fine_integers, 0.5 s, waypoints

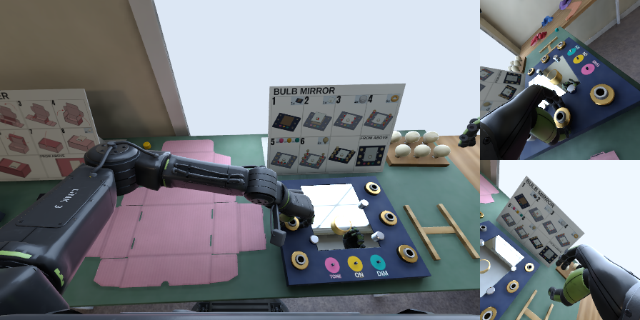R 357 -484 303, -1 1 -100, 98 19 -1, 45, tips 15 17 124, 24 77 125, 6 77 125, -10 40 66, -21 39 59. L 313 -151 47, 0 0 -100, -10 100 0, 37, tips 15 -19 124, 24 -71 125, 6 -72 125, -10 -43 56, -22 -42 50. Base. Head 0 52. Camera 97 -4 609, 62 0 -78, 0 -100 0
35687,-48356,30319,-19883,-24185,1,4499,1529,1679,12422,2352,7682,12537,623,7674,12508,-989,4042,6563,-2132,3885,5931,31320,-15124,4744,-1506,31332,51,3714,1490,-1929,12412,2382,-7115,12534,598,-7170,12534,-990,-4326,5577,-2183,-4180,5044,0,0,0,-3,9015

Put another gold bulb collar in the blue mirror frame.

35685,-48341,30329,-19887,-24189,14,4496,1538,1667,12421,2355,7666,12535,630,7702,12510,-1000,4026,6597,-2103,3889,5942,31303,-15113,4671,-1508,31331,51,4415,1479,-1448,12429,2309,-7553,12550,612,-7631,12549,-1021,-4264,5601,-2129,-4140,5075,7,6,6,7,9014
